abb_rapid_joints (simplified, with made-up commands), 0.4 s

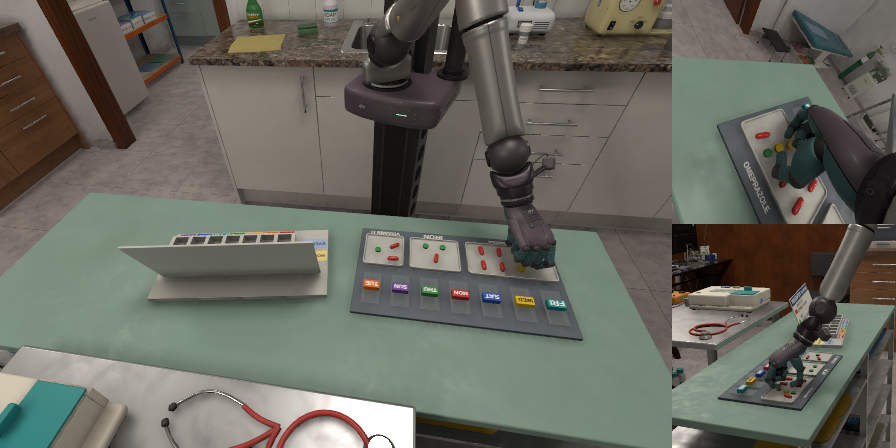R joints -49 53 7 97 30 -8 -34, 378 472 822, 0 0 -100, 58 82 0, 12, tips 17 28 107, 17 66 108, 6 43 74, -10 41 66, -21 39 59. Torso joints 705. Base. Camera 988 385 1414, -61 -38 -69, -50 87 -4
MoveAbsJ [-48.9,52.9,7.5,97.4,30.0,-8.4,-34.4], v10, fine, tool0;
g_MoveTo 12.0;
Set_thumb [16.9,27.6,106.9];
Set_index [17.3,66.0,107.8];
Set_middle [6.4,43.2,73.9];
Set_ring [-10.0,40.6,66.1];
Set_little [-21.1,39.1,59.3];
Set_torso [705.4];
Set_base [0.0,0.0,0.0];

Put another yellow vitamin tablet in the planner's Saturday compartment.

MoveAbsJ [-47.6,55.0,9.1,96.7,30.6,-9.9,-36.2], v40, fine, tool0;
g_MoveTo 11.6;
Set_thumb [16.9,27.4,107.3];
Set_index [17.1,65.8,107.7];
Set_middle [6.4,43.3,74.1];
Set_ring [-10.0,40.7,66.3];
Set_little [-21.7,39.5,59.2];
Set_base [-0.1,0.1,0.0];
